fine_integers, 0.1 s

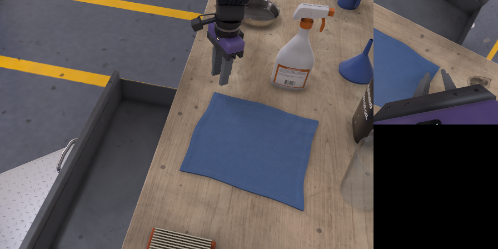R 548 -394 233, 0 0 -100, 12 99 0, 34. Camera -37 -1061 972, 40 55 -73, 84 -54 6
54785,-39445,23309,-1936,-31316,18,3370

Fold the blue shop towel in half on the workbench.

55212,-39395,22886,-1975,-31340,32,3370
